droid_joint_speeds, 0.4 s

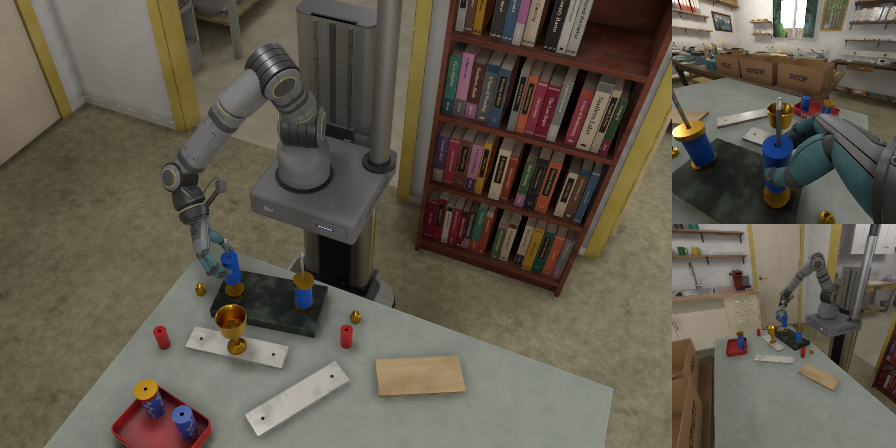R joints -16 25 -48 127 85 72 -84, 420 -1 927, -12 66 -74, 98 19 1, 29, tips 12 18 104, 17 59 105, 3 60 105. Torso joints 530. Base. Camera 1100 560 1954, -63 -28 -73, -41 91 0

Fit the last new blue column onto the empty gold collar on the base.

[0.12, 0.22, 0.13, -0.01, 0.16, 0.04, -0.19, 0.83, 0.000, 0.000, 0.000, 0.000, 0.000, 0.000, 0.000, 0.000, 0.000, 0.000, 0.000, 0.000, 0.000]
